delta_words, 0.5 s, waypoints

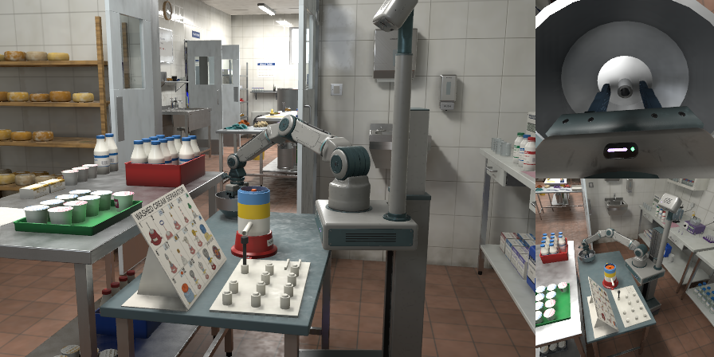R -138 573 2343, 0 100 0, 63 0 77, 52. Base. Camera 609, 0 18 98, 100 0 0

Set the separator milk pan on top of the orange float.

R right 1 down 7 tipaway 0 close 40 B500500500
